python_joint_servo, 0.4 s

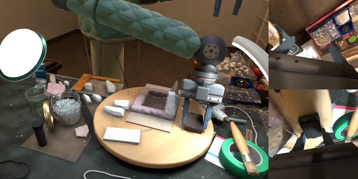R joints 97 21 -111 64 -96 75 -90, 1039 -166 823, 23 -23 -94, 71 71 0, 49. L joints 108 47 -93 104 104 -97 58, 756 215 1069, 0 0 -100, 0 100 0, 110. Torso joints 544. Camera 1339 -540 1189, -75 42 -51, 47 88 3
right.servo_j([1.690, 0.369, -1.939, 1.122, -1.676, 1.311, -1.567])
right.gripper.move(0.049)
left.servo_j([1.892, 0.817, -1.626, 1.814, 1.819, -1.688, 1.005])
left.gripper.move(0.110)
torso.move(0.544)

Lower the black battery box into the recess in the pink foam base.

right.servo_j([1.703, 0.373, -1.936, 1.134, -1.676, 1.319, -1.561])
right.gripper.move(0.041)
